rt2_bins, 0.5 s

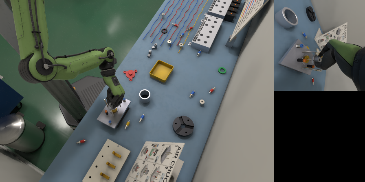R 98 -503 121, -58 -20 -79, 33 -94 0, 8, tips 15 31 124, 15 64 125, 7 45 63, -10 43 56. Base. Camera 33 -909 933, 21 43 -88, 85 -53 -5

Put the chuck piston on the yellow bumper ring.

0 128 128 121 132 126 128 255 128 128 128 128 128 128 128 128 128 128 128 128 128 128 128
